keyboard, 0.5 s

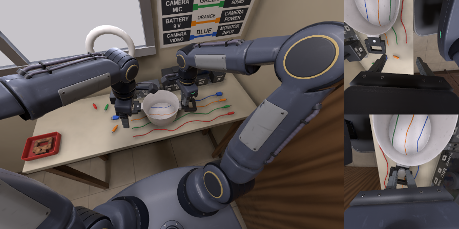R 57 509 416, 0 100 0, -38 0 92, 24. L -168 456 303, -17 98 -1, 5 -1 -100, 84. Camera 1409, 0 83 56, 100 0 0

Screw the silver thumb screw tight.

R> e45 z15
